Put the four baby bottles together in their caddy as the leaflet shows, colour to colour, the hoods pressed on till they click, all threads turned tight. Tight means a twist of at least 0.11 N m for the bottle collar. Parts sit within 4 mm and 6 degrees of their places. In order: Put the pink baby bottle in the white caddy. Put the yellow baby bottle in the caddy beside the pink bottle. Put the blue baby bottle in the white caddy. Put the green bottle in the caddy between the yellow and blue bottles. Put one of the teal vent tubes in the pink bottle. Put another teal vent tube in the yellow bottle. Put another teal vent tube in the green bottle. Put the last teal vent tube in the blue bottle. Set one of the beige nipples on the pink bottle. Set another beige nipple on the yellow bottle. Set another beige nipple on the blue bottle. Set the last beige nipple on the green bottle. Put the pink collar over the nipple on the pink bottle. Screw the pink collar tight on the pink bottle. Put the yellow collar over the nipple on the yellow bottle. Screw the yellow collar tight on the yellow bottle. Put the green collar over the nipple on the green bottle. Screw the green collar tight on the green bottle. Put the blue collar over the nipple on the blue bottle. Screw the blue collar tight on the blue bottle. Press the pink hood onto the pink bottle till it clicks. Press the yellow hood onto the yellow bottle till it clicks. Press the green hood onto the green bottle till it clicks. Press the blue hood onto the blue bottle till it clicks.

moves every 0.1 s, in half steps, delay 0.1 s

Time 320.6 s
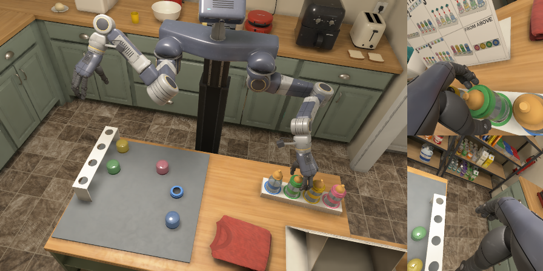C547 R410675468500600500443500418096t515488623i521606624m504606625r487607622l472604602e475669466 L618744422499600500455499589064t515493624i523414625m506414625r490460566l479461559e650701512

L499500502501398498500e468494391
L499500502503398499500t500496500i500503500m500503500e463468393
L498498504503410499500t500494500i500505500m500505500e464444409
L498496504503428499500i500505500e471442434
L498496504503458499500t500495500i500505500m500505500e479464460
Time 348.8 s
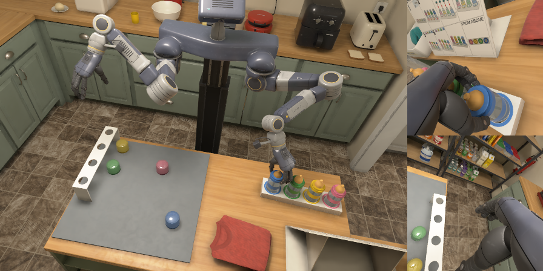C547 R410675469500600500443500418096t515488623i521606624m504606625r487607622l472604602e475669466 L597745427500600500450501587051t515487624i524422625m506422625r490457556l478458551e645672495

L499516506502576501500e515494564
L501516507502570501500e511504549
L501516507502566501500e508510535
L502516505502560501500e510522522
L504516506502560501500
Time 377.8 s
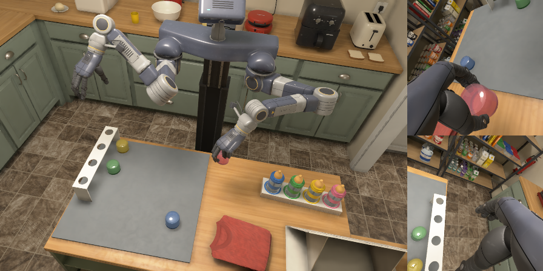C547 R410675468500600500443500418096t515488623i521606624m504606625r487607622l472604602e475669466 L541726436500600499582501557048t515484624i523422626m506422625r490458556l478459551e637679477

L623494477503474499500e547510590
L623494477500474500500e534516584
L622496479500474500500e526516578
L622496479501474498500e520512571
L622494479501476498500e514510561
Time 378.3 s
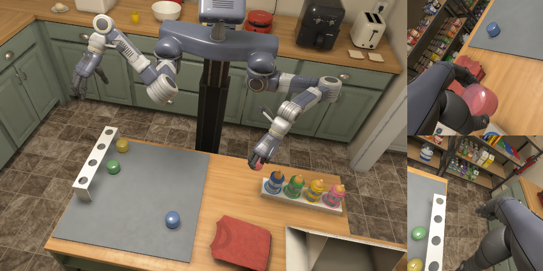C547 R410675468500600500443500418096t515488623i521606624m504606625r487607622l472604602e475669466 L575725430499600500566501576048t515484624i523422626m506422625r490458556l478459551e649683503

L620494478500476500500e508510550
L620494478501474498500e506510540
L620494478501474498500e503506528
L622494479499476497500e502506521
Re502500501 L622494479498478499500e500504513
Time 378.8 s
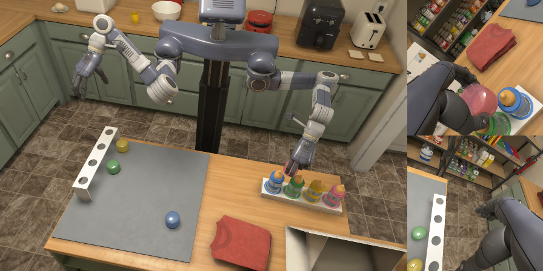C547 R410675468500600500443500418096t515488623i521606624m504606625r487607622l472604602e475669466 L609724423499600500545500589048t515484624i523422626m506422625r490458556l478459551e652686516

L620494478500478500500e500500504
L622496479501478498500e500502491
Re500500500 L620496478499478497500e500500485
L610500480498480499500e499502478
L596502482498484499500e497502477
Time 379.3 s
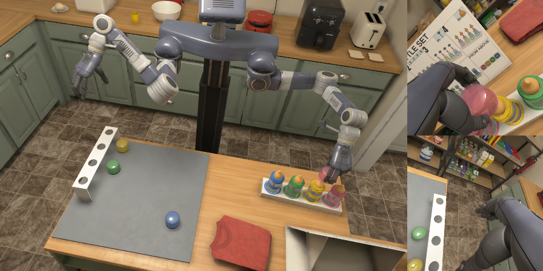C547 R410675468500600500443500418096t515488623i521606624m504606625r487607622l472604602e475669466 L644723417499600500526500597048t515484624i523422626m506422625r490458556l478459551e652687517

L569508488499490497500t500480496m500509498r500499500e498504479
L537514495501494498500e500506487
L513514500
hold
hold
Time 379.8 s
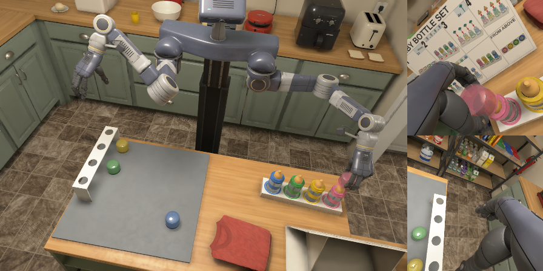C547 R410675468500600500443500418096t515488623i521606624m504606625r487607622l472604602e475669466 L660727413499600500517500599047t514484624i523422626m506422625r490457556l478459551e651689513

hold
Lt502480497
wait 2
L497496503
hold
L497496503
hold
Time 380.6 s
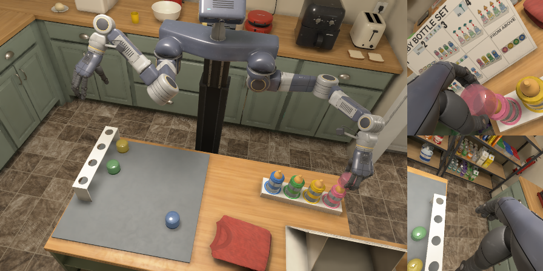C547 R410675468500600500443500418096t515488623i521606624m504606625r487607622l472604602e475669466 L660726413500600500517500599048t514484624i523422626m506422625r490457556l478459551e651689513

hold
L496510500505500498500
L493524497512498497500
L493532492517498497500
L496532489520500496500t503480496
L497528492520502496500
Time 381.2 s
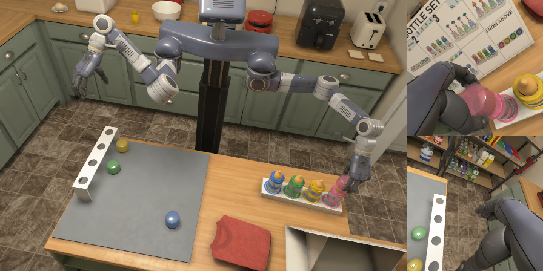C547 R410675468500600500443500418096t515488623i521606624m504606625r487607622l472604602e475669466 L659731413501600508516492598048t514484624i523422626m506422625r490457556l478459551e651688509

L496520494517500497500
L496512498
L498508504503500499500
L499504511e500496504
L500500513498500499500
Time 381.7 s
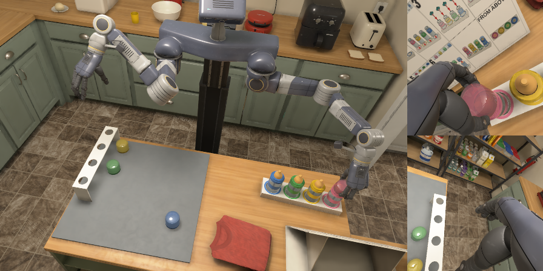C547 R410675468500600500443500418096t515488623i521606624m504606625r487607622l472604602e475669466 L659737411503598520516479597050t515486624i523421626m506421625r490457556l478459551e649688501

L500500513488500501500
L499502513479500503500
L499502511474500504500
L500502509476500504500
L499502506485500504500
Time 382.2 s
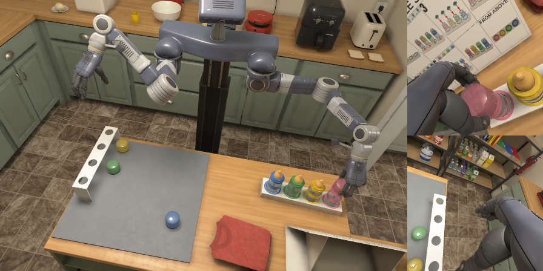C547 R410675468500600500443500418096t515488623i521606624m504606625r487607622l472604602e475669466 L660738413502600507516493598051t515486624i523421626m506421625r490457556l478459551e651692511

L497500501493500501500
hold
hold
L498498504
hold
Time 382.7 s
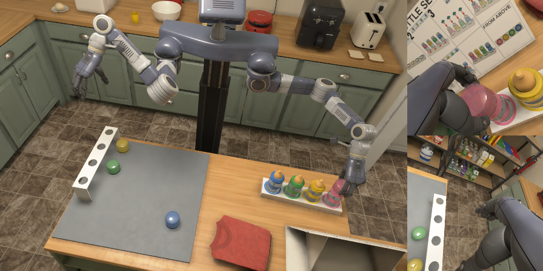C547 R410675468500600500443500418096t515488623i521606624m504606625r487607622l472604602e475669466 L660739413500600500516500599051t515486624i523421626m506421625r490457556l478459551e651695514

hold
hold
hold
L497504501t502467492i499517497m500514497
L497508503t503459488i498521495m500518495
L498512504t503458487m500519495
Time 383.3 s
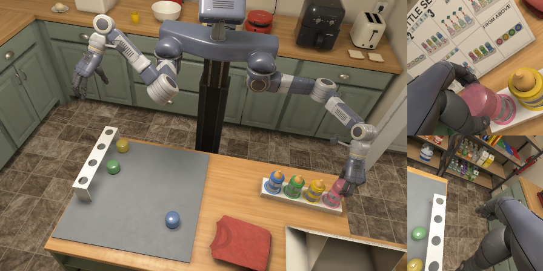C547 R410675468500600500443500418096t515488623i521606624m504606625r487607622l472604602e475669466 L660739413500600500516500599051t515486624i524421626m506421625r490457556l478459551e651695514

L498518504i498522495
L498522504
L498524504
L498528504
L498532504m500520494e498508504
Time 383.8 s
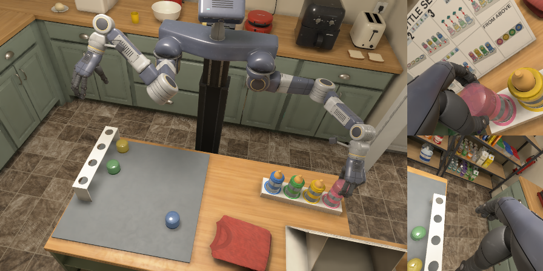C547 R409675469500600500443500418096t515488623i521606624m504606625r487607622l472604602e475669466 L660739413501600499516501599050t514485624i524421625m506421625r490457556l478459551e651696514

hold
hold
hold
hold
L500510504t502478496i499511499m500510498
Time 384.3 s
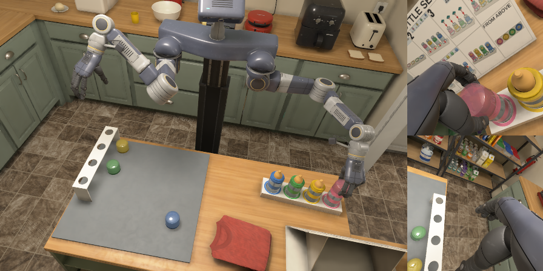C547 R409675469500600500443500418096t515488623i521606624m504606625r487607622l472604602e475669466 L659740413501600499516501599050t514486624i523421625m506421625r490457556l478459551e651696514

L500496504502504501500t501500500i500500501m500501500
L501494503t500501500i500499500m500499500
Lt500502500i500498500m500498500
L497496507500502500500t500502500i500497500m500497500
Lt500507500i500493500m500493500r500501502l500501501
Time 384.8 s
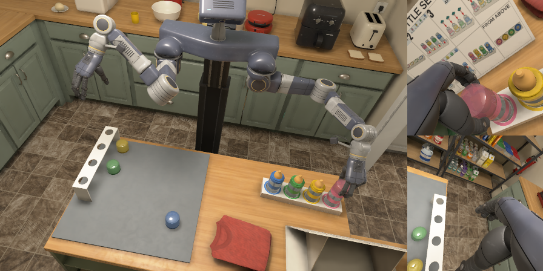C547 R410675468500600500443500418096t515488623i521606624m504606625r487607622l472604602e475669466 L660739413500600500518500598056t514489624i524419626m506419625r490457556l478459551e651695514

Lt500505500i500495500r500500504l500502505
Lt501502500i500499500r500502505l500501504
Lt501499500m500501500r500501503
Lt501498500r500500502l501501504
R492500514500504500500 L499486502t500501500i500497500m500499500r500500502l501501504
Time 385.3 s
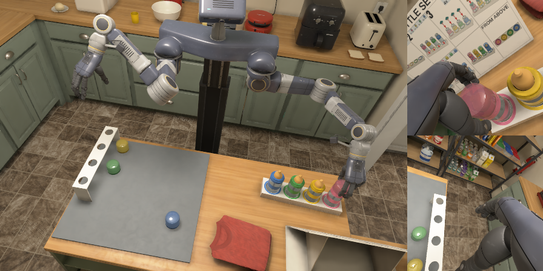C547 R410675468500600500443500418096t515488623i521606624m504606625r487607622l472604602e475669466 L660739414500600500518500598064t515493624i524414626m506413625r490459561l478460555e651695515

R479500532500508500500e498482505 L498464504t500502500
R466500550500514500500e497464512 L491454505r500500502l500500502
R456500568500522500500e478470510 L479460508r500500502
R452500577500528500500e460484506 L453472516499500502500e503480517
R450500576500530500500e443498505 L419486524501500503500r500501501e502484529
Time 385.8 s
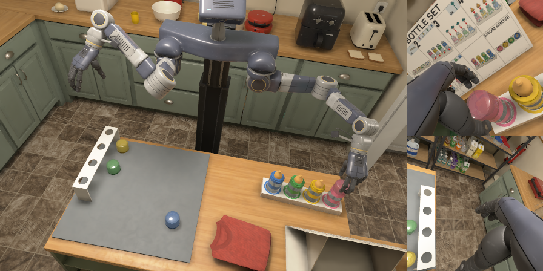C547 R402675480500600500432500426096t515488623i521606624m504606625r487607622l472604602e472663468 L656731414500600499518501598068t515495624i524412626m506412625r490459565l478461560e652692515

R450500576500530500500e438502507 L394498531r500501501e501490531
R450502576500530500500e437504509 L380504536501500503500e500490529
R451502574500528500500e433508511 L375506538e501488522
R452500572500526500500e433506516 L373508537500500504500e499486511
R458500564500522500500e439508518 L373510537e501484498
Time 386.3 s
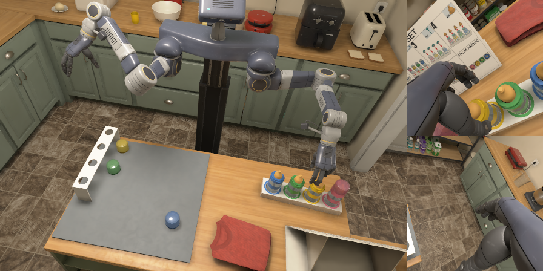C547 R389675500500600499415500448096t515488623i521606624m504606625r487607622l472604602e455663470 L626731423498600500518500598068t515495624i524412626m506412625r490460566l478461560e652688523

R469500549502516501500 L374508535500500504500e499480484
R482500529502508501500 L374510535
R494498513 L376510536500500504500
L376510536502500505500e495484438
L376510536502498505500e489484418
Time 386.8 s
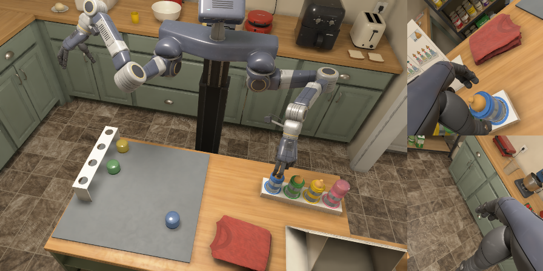C547 R383675509500600500410500457096t515488623i521606624m504606625r487607622l472604602e444663474 L587734433495600501518500598068t515495624i524412626m506412625r490460566l478461560e651682514

L376510536e482494400
L376508536500500504500e465498383
L376508536500500504500e448500369
L376510536500500504500e430504360
L376510536502498505500e406506358
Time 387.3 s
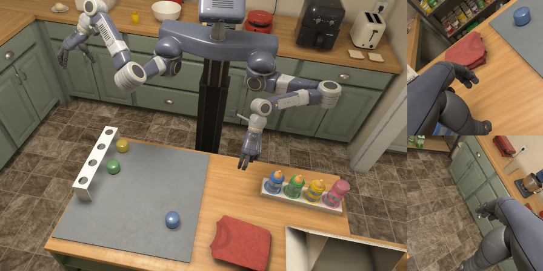C547 R383675509500600500410500457096t515488623i521606624m504606625r487607622l472604602e445663474 L556737442492600501518501598068t515495624i524412626m506412625r490460566l478461560e644681489

L376510536502498505500e381502367
L373508537500500504500e363504381
L373508537500500504500e354510401
L375508538e344516422
L375510538501500503500e345516445
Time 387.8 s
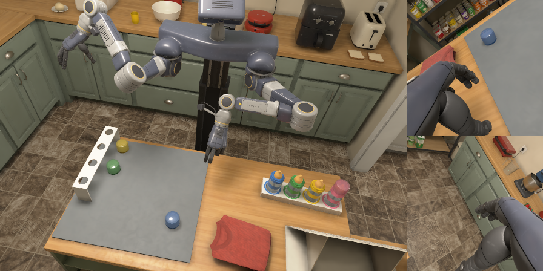C547 R383675509500600500410500457096t515488623i521606624m504606625r487607622l472604602e445663474 L521740451488599502517500599068t515495624i524412626m506412625r490460566l478461560e611682455

L375510538500500504500e350512467
L375510538500502504500e355514487
L377508538500502504500e367516499
L377508538500500504500e368516515
L378510537500500504500e379512524
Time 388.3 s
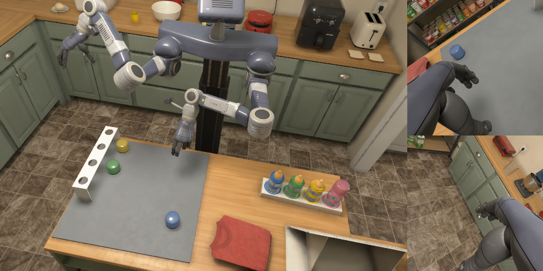C547 R383675509500600500410500457096t515488623i521606624m504606625r487607622l472604602e444663474 L486742460485599503517500599068t515495624i524412626m506412625r490460566l478461560e570686447

L378510537500500504500e386512534
L378508537500500504500e392514545
L378510537500500504500e399514553
L379512535499500506500e404510562
L378514537e407514574
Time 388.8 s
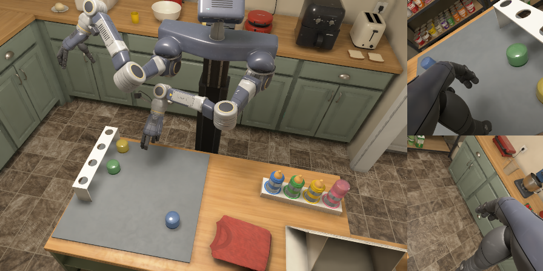C547 R383675509500600500410500457096t515488623i521606624m504606625r487607622l472604602e445663474 L451746470483598503516500599068t515495624i524412626m506412625r490460566l478461560e537690458

L386516534500502504500e413518581
L399524529500502504500e428518581
R504500502 L426530521e446520570
L462532511
L488524503498500504500
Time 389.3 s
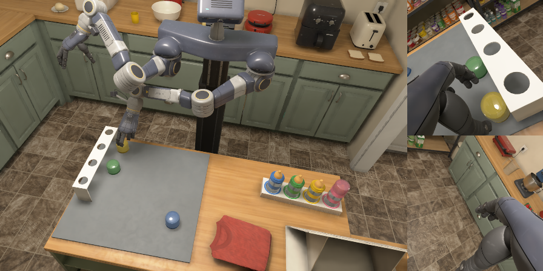C547 R382675509500600500410500457096t515488623i521606624m504606625r487607622l472604602e445663474 L424753477481598503516500599068t515495624i524412626m506412625r490460566l478461560e515694479

L498510499
hold
hold
hold
hold
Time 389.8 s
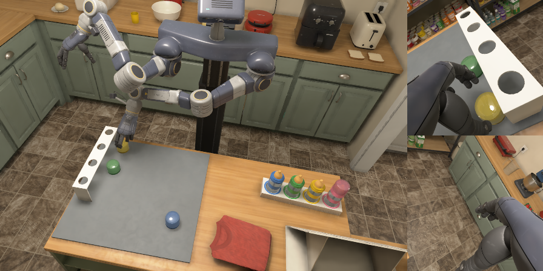C547 R383675509500600500410500457096t515488623i521606624m504606625r487607622l472604602e445663474 L423755477480598503516501599068t515495624i524412626m506412625r490460566l478461560e514696481

L504500502
R505496502 L506500501
hold
hold
L504498502
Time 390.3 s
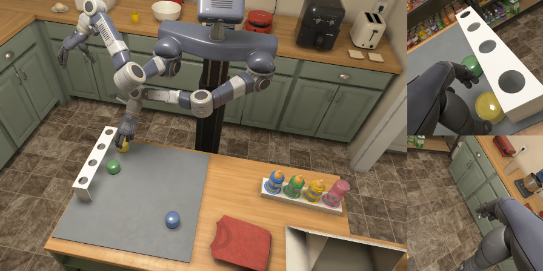C547 R383675509500600500410500457096t515488623i521606624m504606625r487607622l472604602e445663474 L424755477480598503516501599068t515495624i524412626m506412625r490460566l478461560e514696481

hold
L504500502
L501512503
L498528504
L496542505
L493546506t500495500i500503500m500504500
L494536504t500494500i500504499m500505500
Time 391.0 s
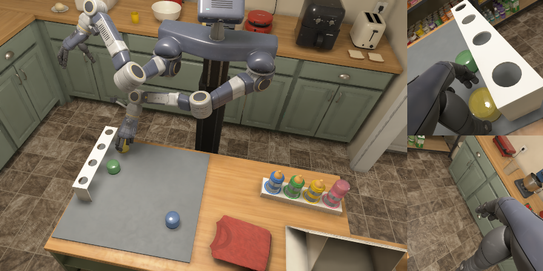C547 R383675509500600500410500457096t515488623i521606624m504606625r487607622l472604602e445663474 L423762478480598503516500599068t515495624i524412626m506412625r490460566l478461560e513699483

L497524503i500504500m500505500
L502510501502500501500t500495500i500505500m500505500
L504502502t500496500i500505500m500505500
Lt500496500i500505500m500505500
Lt500501500i500505500m500499500
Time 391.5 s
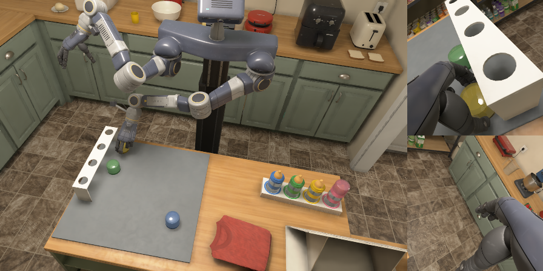C547 R383675509500600500410500457096t515488623i521606624m504606625r487607622l472604602e445663474 L422767478480598504516500599054t515488624i524420625m506420625r490460566l478461560e512703485

Lt500499500i500501500m500501500
Lt500491500i500502500m500504500r500500499l500500499
L505496502t501482498i499506499m500508498r500500497l501500497
L518482499t502478497i499509499m500510498e509486480
L536464492t501480497i499510499r500500497l501499497e523476455
L561452486t501479497i499511499m500512498r500500497l501499497e541474433
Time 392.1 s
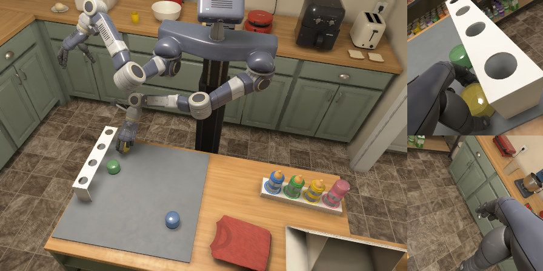C547 R383675509500600500410500457096t515488623i521606624m504606625r487607622l472604602e445663474 L423766478480598504516500599050t515486624i524421625m506420625r490460563l479461557e513701483

L582448478e558474421
L603452472500502500500r500500497l500500498e577478414
L618462468e594480413
R504498502 L625468467500504500500t501480496r500499497l500500498e601480423
L627472468e604480435
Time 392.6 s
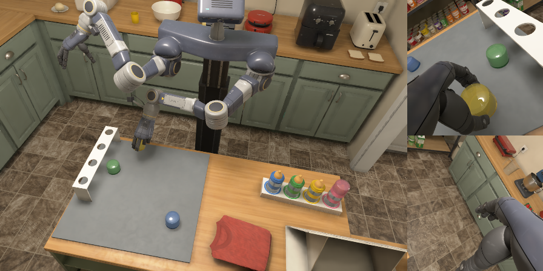C547 R383675509500600500410500457096t515488623i521606624m504606625r487607622l472604602e445663474 L446753471479598503517500599048t515485625i523423625m506422625r490460559l479460554e532695461

L625472467501502498500e613482444
L625472467501502498500r499499499l500499499e617482456
L625470467501504498500e628480466
L626470465501504498500e636480476
Re503502499 L625472467501504498500r500499499l500499499e644480493
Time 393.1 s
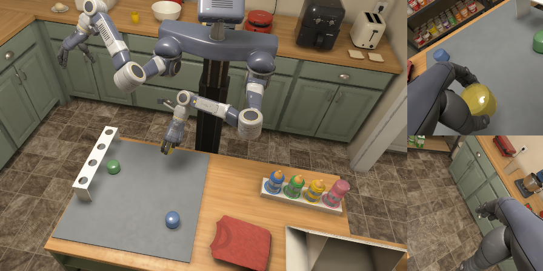C547 R383675509500600500410500457096t515488623i521606624m504606625r487607622l472604602e445663474 L480746462479598504520501598047t515485624i523423625m506422625r490458557l479459552e564689447

L625472467e652478508
L627472468501504498500e656480529
L625472467e662480550
L625472467500504500500e661486576
L625472467e655490599
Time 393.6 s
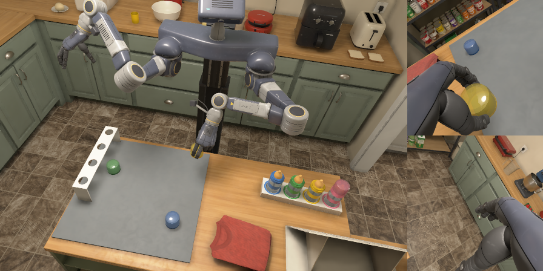C547 R383675509500600500410500457096t515488623i521606624m504606625r487607622l472604602e445663474 L518738451480598505524500597047t515485624i523423625m506422625r490457556l478458551e616683457

L625472467500502500500e645492621
L625474467500504500500e622498637
L623474466e598504641
L624476464500502500500e573508639
L626478465501504498500
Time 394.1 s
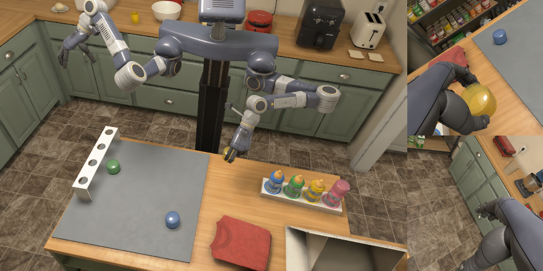C547 R383675509500600500410500457096t515488623i521606624m504606625r487607622l472604602e445663474 L549731443479598505526500596047t515485624i523423625m506422625r490457556l478458551e643682487

L626480465
Re501502498 L625482467500504500500e519528588
L625484467500504500500e511526567
L625488467e506526549
L625490467499504497500e501526527
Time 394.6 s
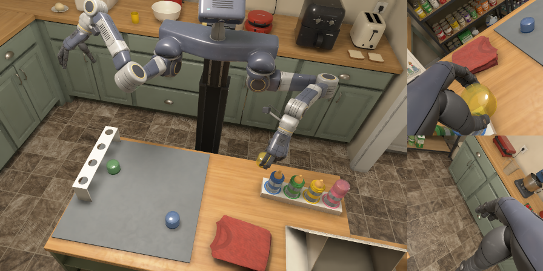C547 R383675509500600500410500457096t515488623i521606624m504606625r487607622l472604602e445663474 L587725432479598506529500596047t515485624i523423625m506422625r490457556l478458551e652690517

L625492467e499520511
L625494467500504500500e499514502
L622494468500504500500e499510488
L621496467e498502475
L610500471499502497500e498500471
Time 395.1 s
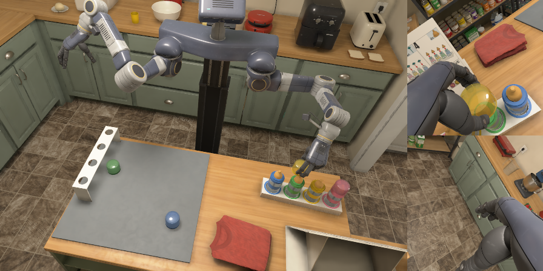C547 R383675509500600500410500457096t515488623i521606624m504606625r487607622l472604602e445663474 L618724423479598507532500595047t515485624i523423625m506422625r490457556l478458551e652694518

L592502476e498496466
L559510485501502498500e497504479
L527516495e498506486
L509512500
hold
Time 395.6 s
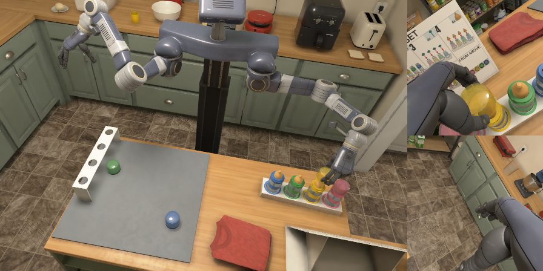C547 R384675509500600500410500457096t515488623i521606624m504606625r487607622l472604602e445663474 L640726418480598507534500594047t515485624i523423625m506422625r490457556l478458551e651695512

hold
hold
hold
hold
Lt500480496r500499500
L497498503
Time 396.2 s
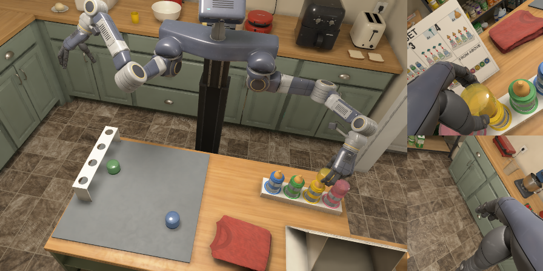C547 R383675509500600500410500457096t515488623i521606624m504606625r487607622l472604602e445663474 L640727417480598507534500594047t515485624i523423625m506422625r490457556l478458551e651695512

hold
hold
hold
L497512501505500498500
L495526498511500494500
L494532493516500494500
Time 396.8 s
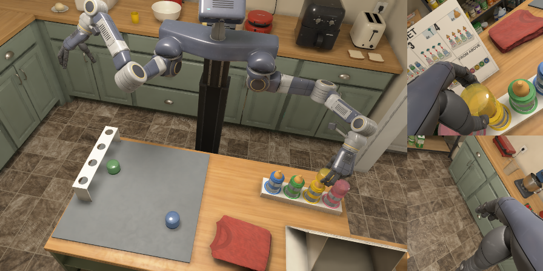C547 R383675509500600500410500457096t515488623i521606624m504606625r487607622l472604602e445663474 L639728417481598509534498594047t515484624i523423625m506422625r490457556l478458551e651695511

L495532491519500493500
L496528494519500493500
L495520496516500494500
L496514498
L499508502e499494497
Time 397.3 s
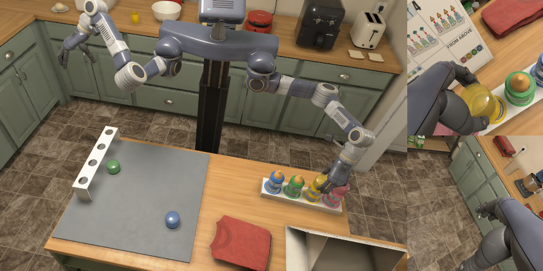C547 R383675509500600500410500457096t515488623i521606624m504606625r487607622l472604602e445663474 L639736416486596525533481592050t514486624i524422626m506421626r490457556l478458551e649693502

L503504508501500498500e501492503
L503502512498500499500
L502500514489500504500
L503500512479500508500
L502502510476500509500
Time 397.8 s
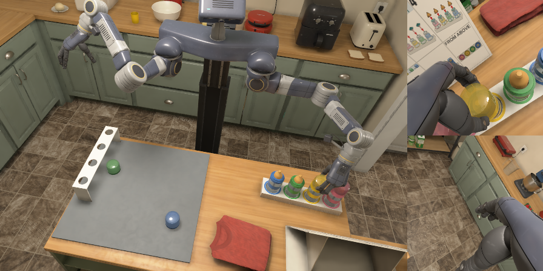C547 R383675509500600500410500457096t515488623i521606624m504606625r487607622l472604602e445663474 L639738417486596523533483593051t514487624i524422626m506421626r490457556l478458551e650694505

L500502509479500508500t502478497m499511497
L500502504485500504500
L499504502492500503500
hold
hold
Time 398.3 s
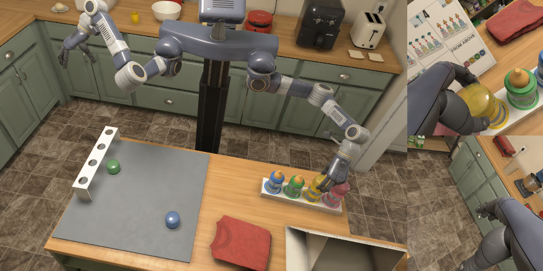C547 R383675509500600500410500457096t515488623i521606624m504606625r487607622l472604602e445663474 L639739418480598506534501594051t515487624i524422626m506421625r490457556l478458551e650702513

hold
L499504502t502473495i500512498m500513497
L499510502t503460489i499518496m500519494
L499514502t504458488i498519496m500520494
L499518502t504457487i498520496m500520494
L499522502
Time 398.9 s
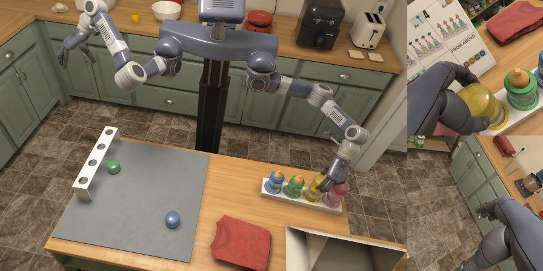C547 R383675509500600500410500457096t515488623i521606624m504606625r487607622l472604602e445663474 L639739418480598506534501594050t515487624i524423625m506422625r490457556l478458551e650703513

L499526502
L501530503
L501532503
hold
hold
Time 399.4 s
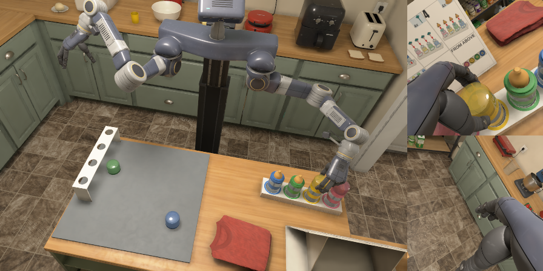C547 R383675510500600500410500457096t515488623i521606624m504606625r487607622l472604602e445663474 L639740418480598505533502594049t516487624i525423625m506422625r490457556l478458551e650703513

hold
L499512502t501478497i498510499m500511498e501498503
L499498502502502501500t499500500i500501500m500501500e503490499
L499496502t500501500i500499500m500499500
L500498504500502500500t500502500i500497500m500497500
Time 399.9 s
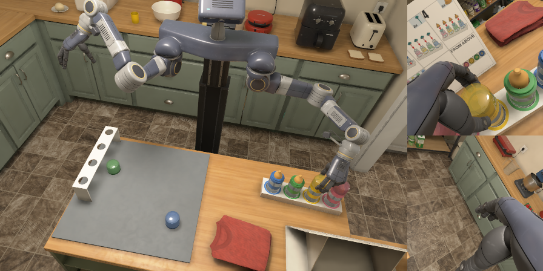C547 R383675509500600500410500457096t515488623i521606624m504606625r487607622l472604602e445663474 L639739417480598507534500594053t516489624i525422626m507421625r490457556l478458551e650702513

Lt500502500i500496500m500496500
L498496504t500505500i500493500m500493500r500501502l500501501
Lt499503500i499495500m500495500r500500504l501503503
Lt499501500m500498500r500501504l501502505
L499496502t499502500i499497500m500497500r500503504
